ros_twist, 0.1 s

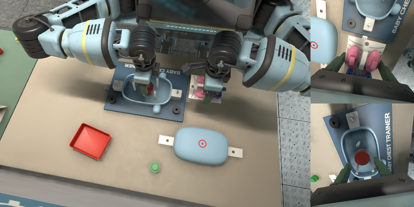R 355 -124 91, 1 0 -100, -100 1 -1, 67. L 357 85 113, 0 1 -100, -100 1 0, 90. Base. Camera 692 -25 741, -37 -8 -92, -17 99 -2

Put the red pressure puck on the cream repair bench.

right_twist: {linear: {x: 0.000, y: 0.000, z: -0.090}, angular: {x: 0.00, y: 0.00, z: 0.00}}
right_gripper: {position: 0.067}
left_twist: {linear: {x: 0.000, y: 0.000, z: 0.000}, angular: {x: 0.00, y: 0.00, z: 0.00}}
left_gripper: {position: 0.088}
cmd_vel: {linear: {x: 0.000, y: 0.000}, angular: {z: 0.00}}
